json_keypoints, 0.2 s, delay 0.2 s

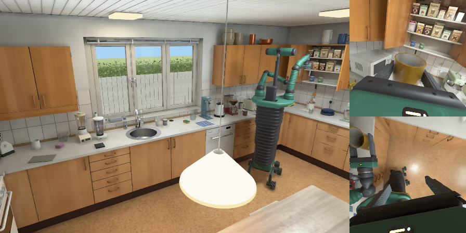R 376 -314 738, 0 0 -100, 0 -100 0, 110. L 598 -138 584, 97 -18 -14, -18 -98 0, 78. Base. Camera -3350 -633 1161, 78 54 -30, 57 -82 -1
{"right": {"points": [376.2, -313.5, 857.8, 376.1, -248.5, 737.8, 375.9, -378.5, 737.8]}, "left": {"points": [480.8, -116.5, 600.0, 588.9, -186.3, 583.7, 606.6, -89.8, 583.7]}, "base": [0.0, 0.0, 0.000]}

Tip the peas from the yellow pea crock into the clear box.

{"right": {"points": [375.8, -314.3, 857.8, 376.0, -249.2, 737.8, 375.7, -379.2, 737.7]}, "left": {"points": [480.7, -117.3, 600.4, 589.9, -180.9, 584.0, 605.4, -96.5, 584.2]}, "base": [-128.5, 3.9, 0.094]}
